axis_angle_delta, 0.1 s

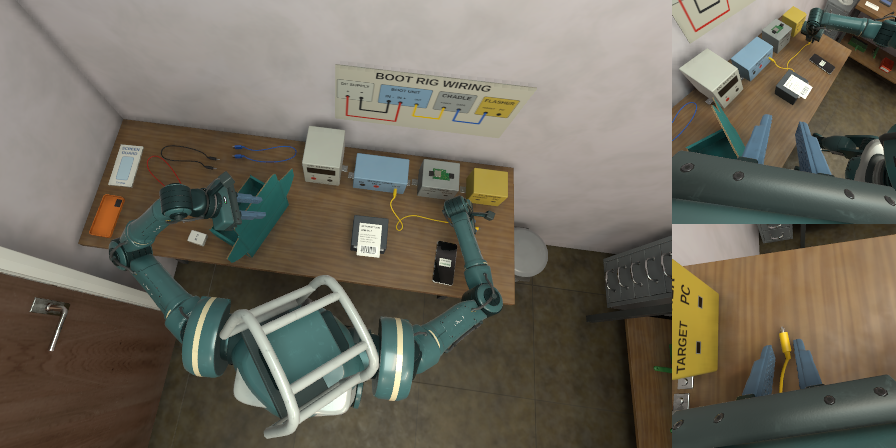R 523 -513 35, 5 -53 -85, -99 -11 1, 25. L 366 152 419, 28 -65 -71, -92 -38 -1, 31. Base. Camera 47 -77 1322, 31 3 -95, 12 -99 0

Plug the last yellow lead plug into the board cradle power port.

right position: 0.0 -0.6 -1.0; rotation: -0.77 -0.06 0.63 0.6
left position: 0.0 0.0 0.0
base: 0.0 0.0 0.0
